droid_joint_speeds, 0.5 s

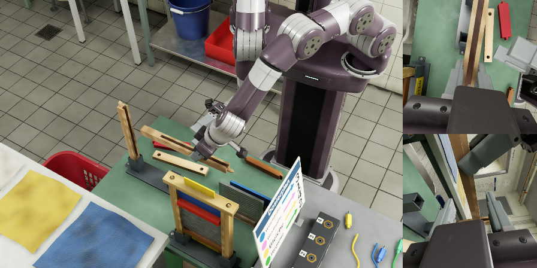R joints -27 44 78 77 45 -103 -77, 430 -173 219, 96 -28 -1, 1 0 100, 54. L joints -26 44 33 62 48 37 -103, 492 -129 227, 0 -50 -87, -100 0 0, 23. Torso joints 806. Base. Camera 1184 375 1305, -53 -37 -76, -53 85 -5

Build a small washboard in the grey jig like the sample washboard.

[0.28, 0.06, -0.15, -0.10, -0.31, 0.08, -0.16, 0.43, 0.00, 0.00, 0.00, 0.00, 0.00, 0.00, 0.00, 1.00, 0.000, 0.000, 0.000, 0.000]
